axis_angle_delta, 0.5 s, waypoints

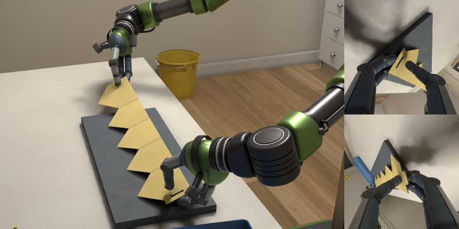R 597 -261 79, 23 66 -71, -49 -55 -67, 0, tips 0 -7 144, 12 8 146, -12 7 146. L 604 242 58, 26 -54 -80, 68 -48 55, 16, tips 0 16 146, 12 -17 146, -12 -17 146. Base. Camera 877 1019 622, -29 -85 -44, -95 32 0

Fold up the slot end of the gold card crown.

right position: 0.9 1.2 3.2; rotation: -0.70 -0.59 0.40 8.9; thumb: 0.0 0.7 -0.3; index: 0.0 -0.7 -0.3; middle: 0.0 -0.8 -0.3
left position: 0.9 -0.4 3.6; rotation: 0.50 -0.81 -0.30 11.8; gripper: 0.0; thumb: 0.0 -1.1 0.0; index: 0.0 0.9 0.0; middle: 0.0 0.9 0.0
base: 0.0 0.0 0.0
